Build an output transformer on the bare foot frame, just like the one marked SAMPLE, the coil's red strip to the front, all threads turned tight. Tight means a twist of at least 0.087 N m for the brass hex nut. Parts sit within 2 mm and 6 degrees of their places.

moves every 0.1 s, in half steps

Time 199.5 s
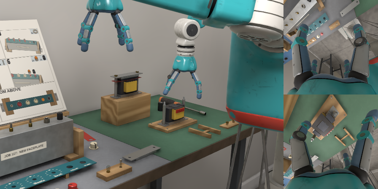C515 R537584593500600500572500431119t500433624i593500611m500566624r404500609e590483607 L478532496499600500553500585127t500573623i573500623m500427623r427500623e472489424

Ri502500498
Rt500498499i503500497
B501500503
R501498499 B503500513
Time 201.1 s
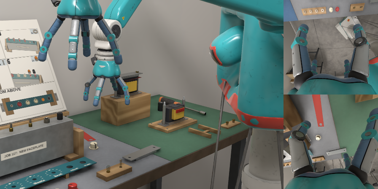C515 R472584557500600500597500477121t500433623i596500608m500567623r404500608e511483596 L471533444499600500503500600127t500573623i573500623m500427623r427500623e502489379

B505523497
R507496504 L507494504
hold
hold
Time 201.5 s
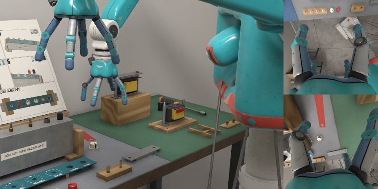C515 R472584559500600500597500476121t500433623i596500608m500567623r404500608e511483597 L470532445499600500503500600127t500573623i573500623m500427623r427500623e500489379

hold
hold
hold
hold
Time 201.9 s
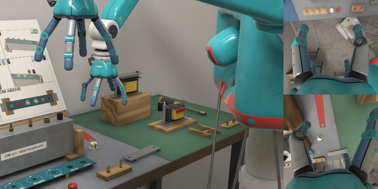C515 R472584559500600500597500476121t500433623i596500608m500567623r404500608e511483597 L469532445499600500503500600127t500573623i573500623m500427623r427500623e500489379

hold
hold
R497502503500494500500t500503500m500497500 B500500500
R494506506500490500500t500506501i499500501m500494502r501500501
